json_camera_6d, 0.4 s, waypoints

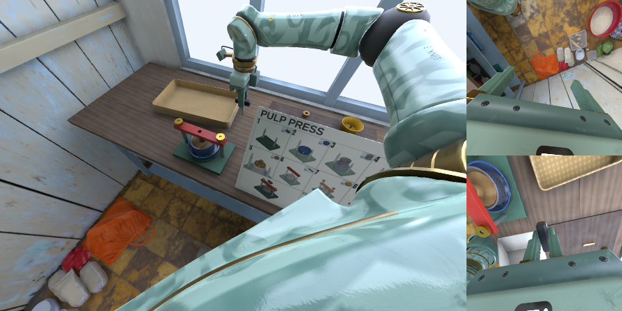R 33 -190 552, 1 54 84, 41 -77 49, 15. L -599 224 127, 0 53 85, -88 40 -25, 110. Base. Head -28 58. Camera 556, 0 -53 -85
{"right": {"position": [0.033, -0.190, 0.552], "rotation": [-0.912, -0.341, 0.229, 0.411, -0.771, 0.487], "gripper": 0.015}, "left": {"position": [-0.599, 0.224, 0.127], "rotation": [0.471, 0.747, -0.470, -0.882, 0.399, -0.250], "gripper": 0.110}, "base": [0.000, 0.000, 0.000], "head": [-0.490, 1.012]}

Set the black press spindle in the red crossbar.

{"right": {"position": [-0.062, -0.151, 0.504], "rotation": [-0.912, -0.343, 0.225, 0.410, -0.768, 0.492], "gripper": 0.000}, "left": {"position": [-0.599, 0.224, 0.127], "rotation": [0.471, 0.747, -0.469, -0.882, 0.399, -0.249], "gripper": 0.110}, "base": [0.000, 0.000, 0.000], "head": [-0.487, 1.012]}
